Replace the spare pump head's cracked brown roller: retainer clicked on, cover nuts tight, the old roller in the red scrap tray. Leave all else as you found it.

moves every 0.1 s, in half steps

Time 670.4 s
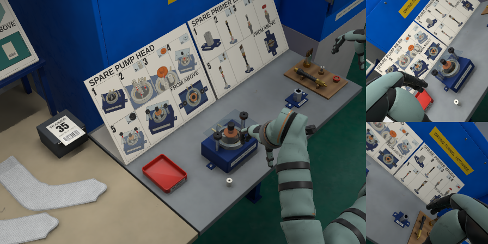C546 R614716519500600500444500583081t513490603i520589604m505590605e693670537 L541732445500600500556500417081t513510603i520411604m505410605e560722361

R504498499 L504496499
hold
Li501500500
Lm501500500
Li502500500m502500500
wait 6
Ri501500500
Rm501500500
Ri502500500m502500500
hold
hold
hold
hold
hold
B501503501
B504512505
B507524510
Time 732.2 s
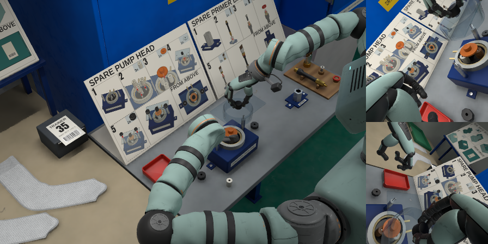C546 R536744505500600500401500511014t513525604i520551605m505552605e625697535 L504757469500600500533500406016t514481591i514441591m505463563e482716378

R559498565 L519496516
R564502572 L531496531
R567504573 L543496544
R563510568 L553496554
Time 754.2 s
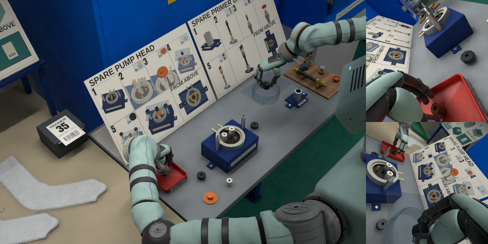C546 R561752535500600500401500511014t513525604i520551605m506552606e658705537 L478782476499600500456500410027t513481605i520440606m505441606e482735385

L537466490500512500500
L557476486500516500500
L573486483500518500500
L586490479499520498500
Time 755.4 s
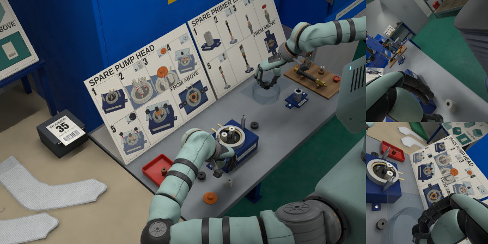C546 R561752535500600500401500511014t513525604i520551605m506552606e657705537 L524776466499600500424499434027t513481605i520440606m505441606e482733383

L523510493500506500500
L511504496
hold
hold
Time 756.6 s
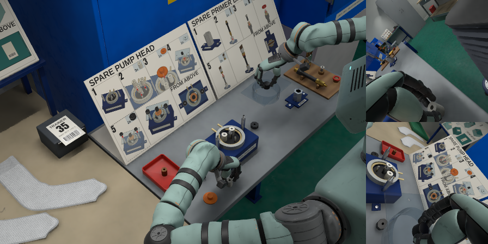C546 R561752535500600500401500511015t512525604i520551605m506552606e658705537 L527786465500600500422500437014t513475605i520448606m505447606e483740384

Lt500499499i500508499m500506499
Lt500496498i499504498m500502498
Rt503516494i499492497 Lt501488496i499505497m500504497
Lt502481494i498506497m499505497
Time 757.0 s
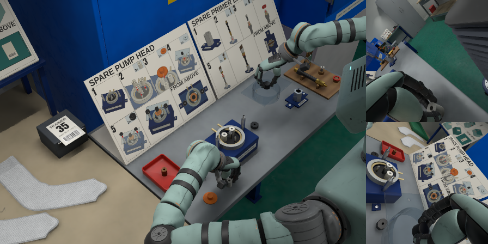C546 R561752535500600500401500511015t512525604i520551605m506552606e657705537 L528786465500600500422500437011t513475604i520452605m506450605e483740384

L501496497m499506497
L502484499i498508497
L503468501m500507497
L504454509
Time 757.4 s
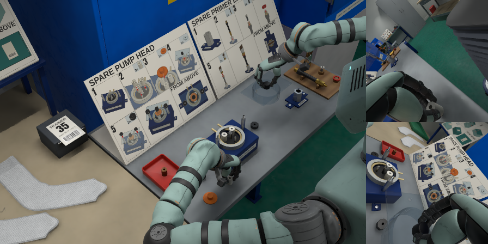C546 R561752535500600500401500511014t513525604i520551605m506552605e657705537 L528784465500600500422500437010t513473604i520451605m505450605e482738384

L506444521
L507436536
L511434550
L515442561
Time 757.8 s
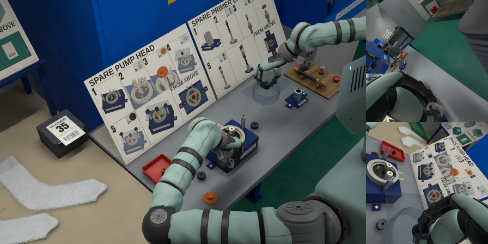C546 R561752535500600500401500511014t513525604i520551605m506552605e657705537 L529770473500600500422500437010t513473604i520451605m505450605e482731393

L517454566
L515464567
L515474561
L512482549
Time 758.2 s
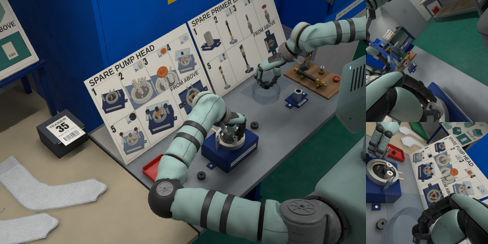C546 R561752535500600500401500511014t513525604i520551605m506552605e657705537 L532763487500600499422500437010t513473604i520451605m505450605e485727409

L510490537
L507500523
L502506510
L501504502
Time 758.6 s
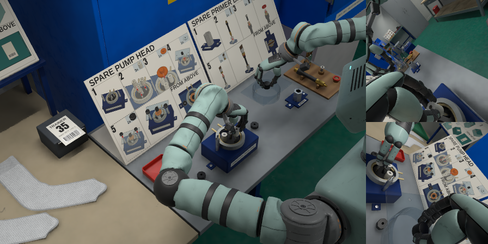C546 R561752535500600500401500511014t513525604i520551605m506552605e658705537 L534762494500600500422500437010t513473604i520451605m505450605e488728415

hold
hold
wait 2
L499498496
hold
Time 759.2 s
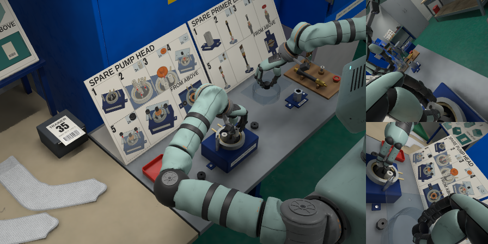C546 R561752535500600500401500511014t513525604i520551605m506552605e658705537 L534763495500600500422500437010t513473604i520451605m505450605e488728415

hold
hold
L500500496
L500502496
L499504496
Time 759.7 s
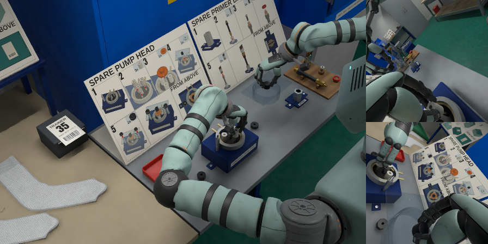C546 R561752535500600500401500511014t513525604i520551605m506552605e658705537 L534763495500600500422500437010t513473604i520451605m505450605e488728414

L499506496
L501506497
L501506497
L501506497
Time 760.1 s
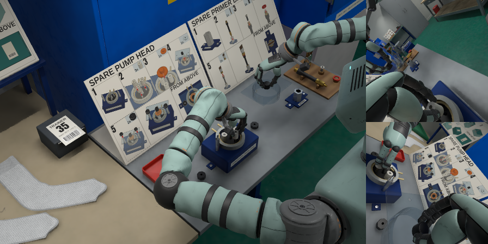C546 R561752535500600500401500511014t513525604i520551605m506552605e658705537 L533765494500600500422500437010t513473604i520451605m505450605e488730414

L501504497
hold
Rt503516495m499491496 Lt500484495
hold
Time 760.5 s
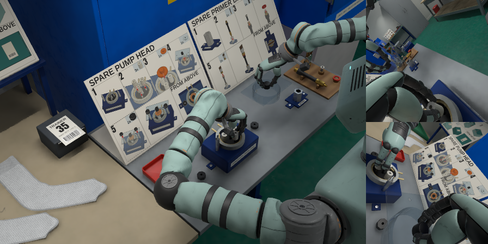C546 R561752535500600500401500511014t513525604i520551605m506552605e658705537 L533766495500600500422500437010t513473604i520451605m505450605e488730414

hold
L501504497
L501510497
L500512496
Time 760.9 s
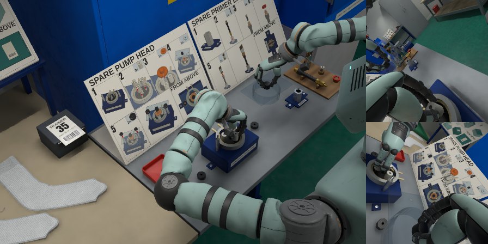C546 R561752535500600500401500511014t514525604i520551605m506552605e658705537 L534767495500600500422500437010t512473604i520451605m505449605e488731414

L499510496t501488496i499507498m500505498
L499508498t500496499i500502499m500502499
L501508497t500501500i500499500m500499500
Lt500501500m500499500
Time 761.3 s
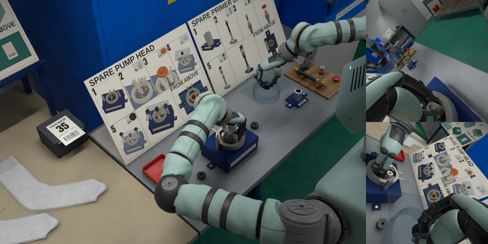C546 R561752535500600500401500511014t514525604i520551605m506552605e658705537 L533770494500600500422500437012t512474605i521450605m505448605e488733414

L501496497t500502500i499498500m500498500
Lt500502500i500498500m500498500
Lt500505500i500493500m500494500
Rt500516495m499493497 Lt501506500i500492500m500494500
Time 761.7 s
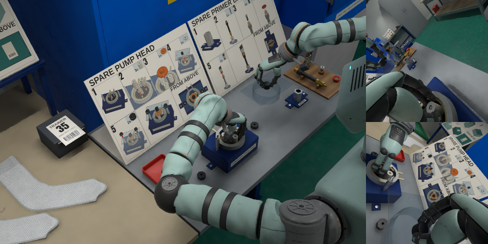C546 R561752535500600500401500511014t514525604i520551605m506552605e658705537 L533770495500600500422500437021t512478605i520445606m505444605e488733414

Lt501504500i500494500
hold
L501494497
L501482497
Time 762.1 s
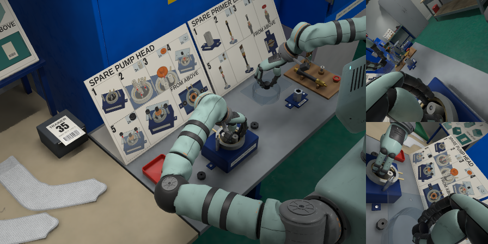C546 R561752535500600500401500511014t513525604i520551605m505552605e658705537 L534770495500600500422500437027t513480605i520441606m505441605e488733414

L498470494500498500500
L493470481500486500500
L484476465500476500500
L477490451500470500500
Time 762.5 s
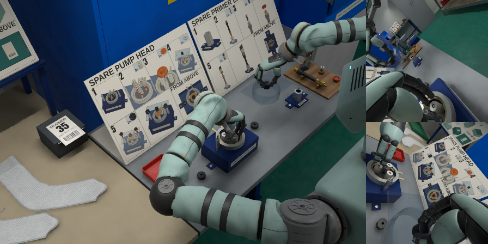C546 R561752535500600500401500511014t513525604i520551605m505552605e658705537 L531764490500600500431500428027t513480605i520441606m505441605e486728409

L473506442500466500500
L472514440500466500500
L471516443500464500500
L472518444500464500500
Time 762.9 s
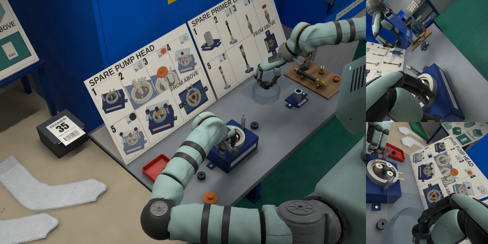C546 R561752535500600500401500511014t513525604i520551605m505552605e658705537 L525767478500600501451500413027t513480605i520441606m505441605e482726393

L474522444499466498500
L474522444499466498500
L472522444498466501500
L472522444498466501500
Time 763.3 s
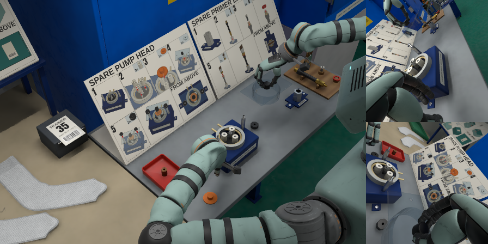C546 R561752535500600500401500511014t513525604i520551605m505552605e658705537 L518774465500600500479500402027t513480605i520441606m505441605e481725377

L475522446500466500500
L477520451500468500500
L479516457498472501500
L484512465498480501500
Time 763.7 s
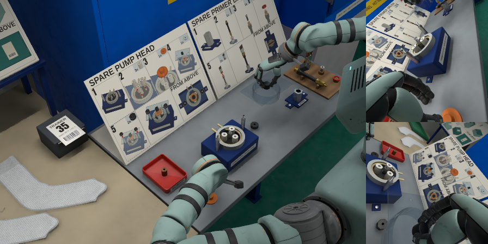C546 R561752535500600500401500511014t513525604i520551605m505552605e658705537 L513778454500600500502500400027t513480605i520441606m505441605e484724364

L491508476500486500500
hold
L500498496
hold
L502498499
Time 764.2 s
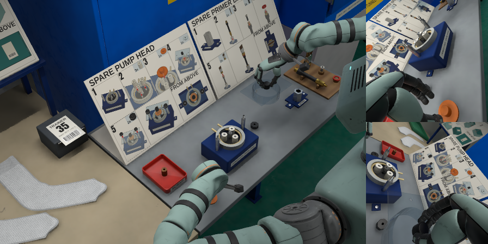C546 R561752535500600500401500511014t513525604i520551605m505552605e657705537 L512779452500600500507500400027t513480605i520441606m505441605e485724361

L502500499
L504508500499500503500
L508518503
L507524502
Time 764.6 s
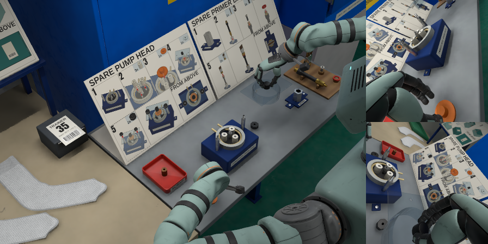C546 R561752535500600500401500511014t513525604i520551605m505552605e657705537 L512782453500600500507500400027t513480605i520441606m505441605e484726362

L504526499t500496500i500504500m500503500
L501522497t500494500i500506500m500505500
L501516497i500506500m500505500e500508504
L502510499t500495500i500506500m500505500e498502507
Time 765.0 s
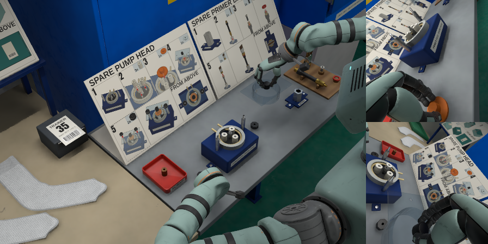C546 R561752535500600500401500511014t513525604i520551605m505552605e657705537 L513788453499600500507500400017t513475605i520447606m505446605e484729363

Rt500516495i498491497e497494499 L502506499t500496500i500506500m500505500e500504504
Lt500496500i500506500m500505500
Lt500499500i500502500m500501500
Lt501493497i499503498m500503498
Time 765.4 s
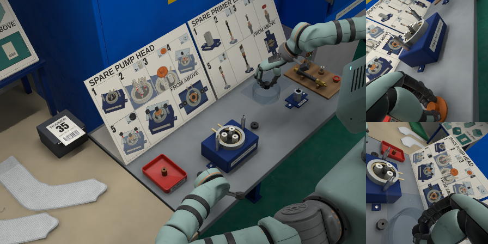C546 R561752535500600500401500511014t512525604i520551605m505552605e657704537 L513788453499600500507500400012t513474605i521450606m505448606e484729363

Lt501486495i498506497m500505497
L499496498t502483494i498508497m500507497
L502484499500498500500m500507497
L504468505
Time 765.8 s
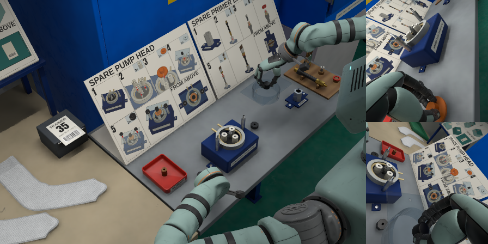C546 R561752535500600500401500511014t512525604i520551605m505552605e657704537 L513787453499600500507500400010t513472604i520451605m505448605e484729363

L508456516500496500500t501490497i499505498m500505498
L513450529500492500500
L520442546500490500500
L525436559500490500500
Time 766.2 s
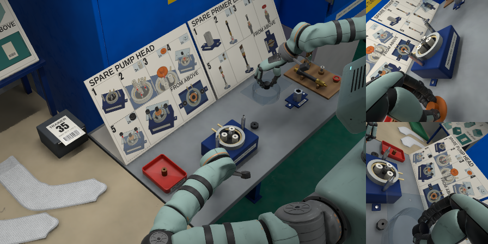C546 R561752535500600500401500511014t512525604i520551605m505552605e657704537 L516775461500600499514500401010t513472604i520451605m505448605e482725372

L527432565500490500500
L528430566500488500500
L528430566503488501500
L530434566503490501500
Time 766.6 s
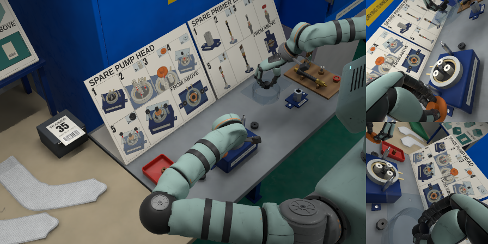C546 R561752535500600500401500511014t512525604i520551605m505552605e657704537 L522760477499600500522500402010t513472604i520451605m505448605e482719392

L530450566500490500500
L528470566500490500500
L525494563503492501500t501488496i499506498m500506497
L521518554503492501500t501487496i499507498m500507497
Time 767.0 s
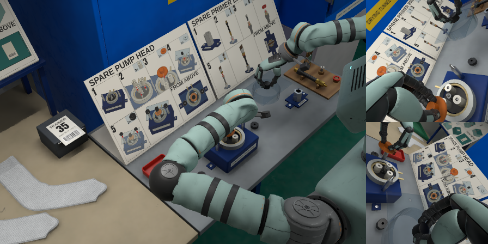C546 R561752535500600500401500511014t512525604i520551605m505552605e657704537 L527756492499600499529499404010t513472604i520451605m505448605e486714410

L518526540502494499500t501485495m500508497
L513526529502496499500
L509522518503496501500
L505514509t501488496i498506498m499507497
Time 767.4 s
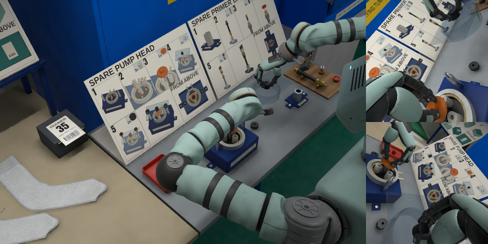C546 R561752535500600500401500511014t512525604i520551605m505552605e658704537 L530762498499600499532500405010t513472604i521451605m506448605e490718418

L501506502502498499500t501491497i498505498m499506497
hold
Lt501490497i499505498
hold
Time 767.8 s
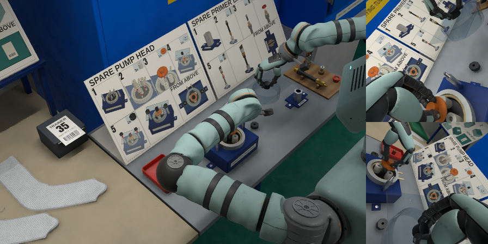C546 R561752535500600500401500511014t512525604i520551605m505552605e658704537 L530763499500600500533500406010t513473604i520451605m505449605e490719419

hold
L503498497
L503500497
L503504497
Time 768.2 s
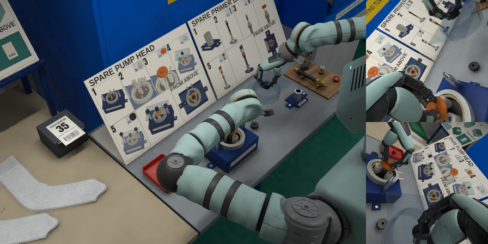C546 R561752535500600500401500511014t512525604i520551605m505552605e658704537 L530763499500600500533500406010t513472604i520451605m505449605e490719419

L500506496
L500506496
L501506497
L501506497
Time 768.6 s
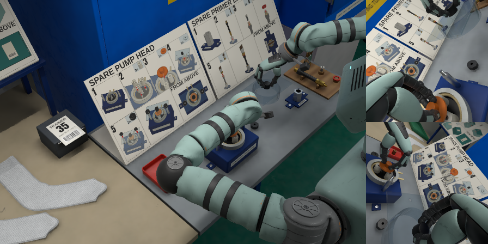C546 R561752535500600500401500511014t512525604i520551605m505552605e658704537 L531765499500600500533500406010t513473604i520451605m505449605e490720419

L501504497
hold
hold
L499504496
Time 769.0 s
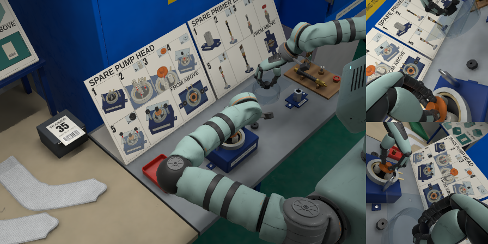C546 R561752535500600500401500511014t512525604i520551605m505552605e658704537 L531766499500600500533500406010t513473604i520451605m505449605e490721419

L499508496
L501510497t501489496
L501514497t501487496i499506498m500506498
L499516496t502486495
